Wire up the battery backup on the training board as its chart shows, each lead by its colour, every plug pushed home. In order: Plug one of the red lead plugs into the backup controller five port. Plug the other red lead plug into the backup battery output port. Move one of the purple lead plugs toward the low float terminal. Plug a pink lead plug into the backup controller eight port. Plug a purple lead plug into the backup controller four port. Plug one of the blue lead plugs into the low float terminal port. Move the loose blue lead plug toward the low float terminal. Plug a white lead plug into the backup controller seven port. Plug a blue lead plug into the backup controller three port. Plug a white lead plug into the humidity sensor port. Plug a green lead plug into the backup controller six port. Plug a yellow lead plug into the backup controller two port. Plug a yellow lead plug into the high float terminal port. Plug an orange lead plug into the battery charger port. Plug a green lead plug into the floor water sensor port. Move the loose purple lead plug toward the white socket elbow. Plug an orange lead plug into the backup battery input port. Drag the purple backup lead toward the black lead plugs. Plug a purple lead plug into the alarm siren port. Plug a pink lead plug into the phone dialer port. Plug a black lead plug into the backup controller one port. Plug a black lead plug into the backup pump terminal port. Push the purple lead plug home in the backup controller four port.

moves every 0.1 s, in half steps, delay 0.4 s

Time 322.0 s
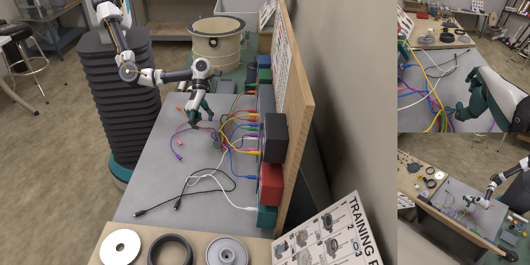C540 R496667460533588467429500430036t515512613i515582613m506543574r490541566l479539560e425636516

R438560491
R468552494
R493532499
hold
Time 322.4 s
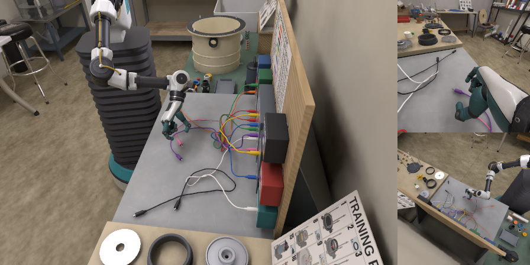C540 R473677456533585459422500438036t515512613i515582613m506543574r490541566l479539560e400624501

R502498501499500502500
hold
hold
R500496503
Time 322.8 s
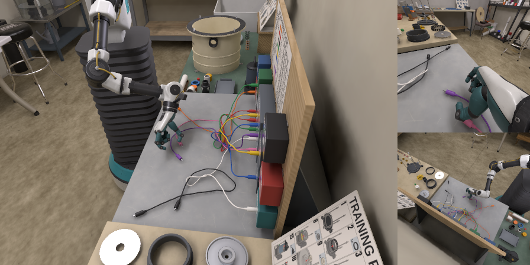C540 R467686454533584458421501439036t515512613i515582613m506543574r490541566l479539560e395626502

hold
R503498500t501509494i501489495
R507500492t502512494i502488495
R512504486i502490496
R515508483500502500500t501503498i501494498
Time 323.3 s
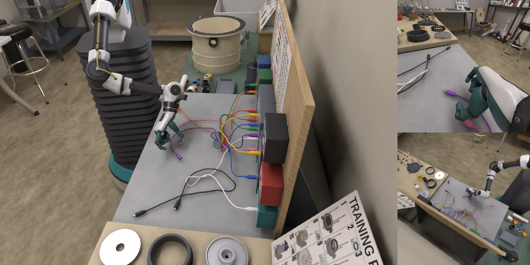C540 R467686454533584457420500439036t515512613i515582613m506543574r490541566l479539560e395627503

R515512483
R513516485t499500500i500498500
R512518486t500501500
R512522486t500504500
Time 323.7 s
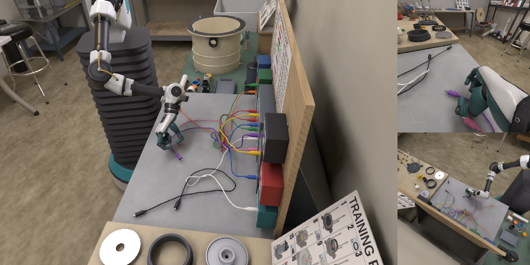C540 R468687452532584457420500440019t517523607i517570608m506543574r490541566l479539560e396628504

R511522488t500502499i500497499
R508524494498502499500t500502500i500500499
R503522500i500501500
R500520503
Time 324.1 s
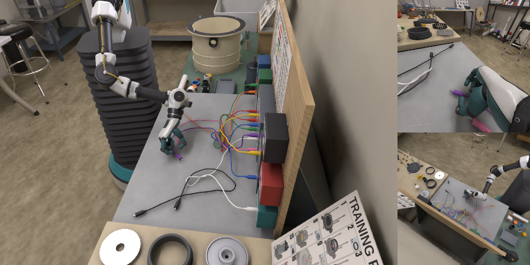C540 R471691448532584457420500440017t517523606i517568608m506543574r490541566l479539560e401633508

R500512503
hold
R499502502
hold
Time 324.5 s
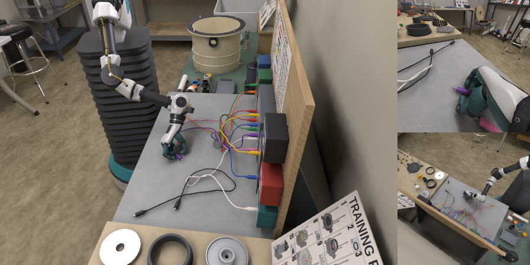C540 R473697447532584457419500441014t517526606i517568607m506543574r490541566l479539560e405637512

Rr500499501
Rt500505500i500495500
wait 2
Ri501496500r500501500
Ri501496500
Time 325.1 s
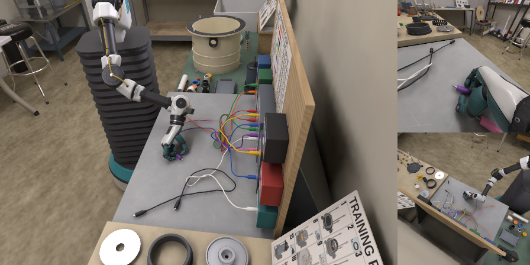C540 R473698447532584456419500441014t517526606i517568607m506543574r490540566l479539560e406638514

Rt500502500i501496500
Rt500503500i500496500
Rt500503500i500496500
Rt499501500i499500500
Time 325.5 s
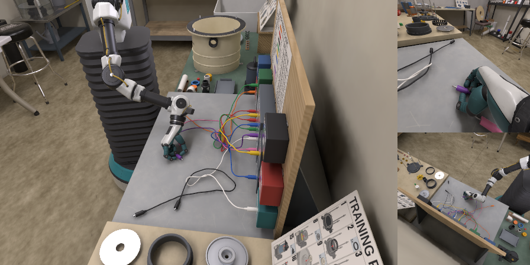C540 R473698447532584456419500441007t518531606i518563607m506543574r490540566l479539560e406638514

Rt500506497i501494497m500500499r500500499l500500499
Rt501514493i503486492m500500497r500500497l500500497
Rt502520489i504481488
Rm500500497r500500497l501500497
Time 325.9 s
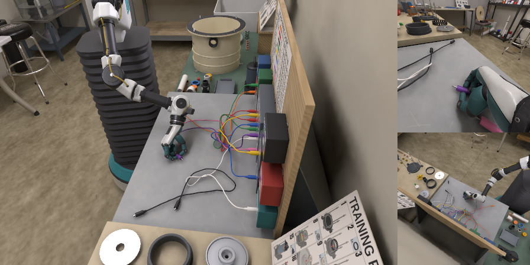C540 R473698447532584456419500441003t518533606i518559608m506543574r490540566l479539560e406638514

Ri504482489m500500497r500500497l501501497
Rm500500497r500500497
Rm500500497r500500497l500500498
Rm500500497r500500497l500500498
